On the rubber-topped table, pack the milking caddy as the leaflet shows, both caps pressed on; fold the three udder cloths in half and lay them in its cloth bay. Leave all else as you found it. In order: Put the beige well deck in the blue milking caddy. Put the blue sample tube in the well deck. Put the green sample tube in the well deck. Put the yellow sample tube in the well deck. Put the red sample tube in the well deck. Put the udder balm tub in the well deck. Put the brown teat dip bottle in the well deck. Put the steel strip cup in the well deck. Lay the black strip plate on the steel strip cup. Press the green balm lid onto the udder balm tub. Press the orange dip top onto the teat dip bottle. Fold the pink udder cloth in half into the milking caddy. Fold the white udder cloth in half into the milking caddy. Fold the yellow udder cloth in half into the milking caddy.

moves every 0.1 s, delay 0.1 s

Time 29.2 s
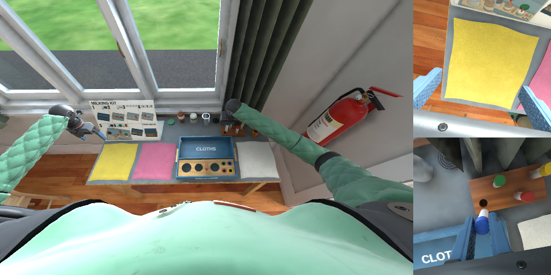C558 R536686396500597526600500501019e637642303 L334677362500600500600500500110e322617235 E500557

R502500452e513504479
R502500452e513503478
R502500452e512503478
R502499452e512502478
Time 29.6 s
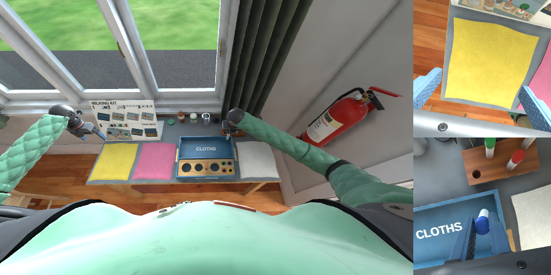C557 R536686373500597526600500501019e643643293 L334677362500600500600500500110e321617236 E500557

R502499451e512502478
R502499452e511502479
R502500452e510502479
R502500455e509501480
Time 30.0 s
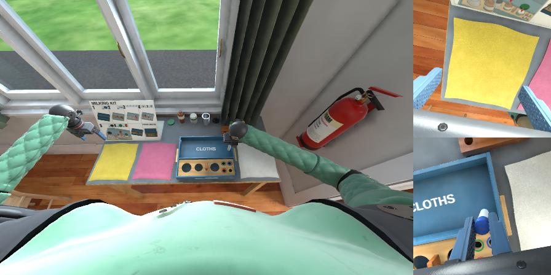C557 R537686353500597526600500501019e649643282 L334677362500600500600500500110e321617236 E500557

R502501459e508501481
R501503467e505502485
R501507480e502502491
R501509491
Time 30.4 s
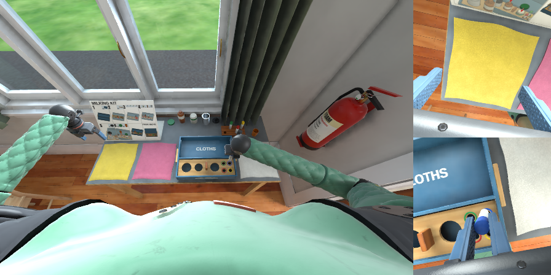C557 R537687340500597526600500501019e652643275 L334677362500600500600500500110e321617237 E500557

R501506497
R501502499
hold
hold
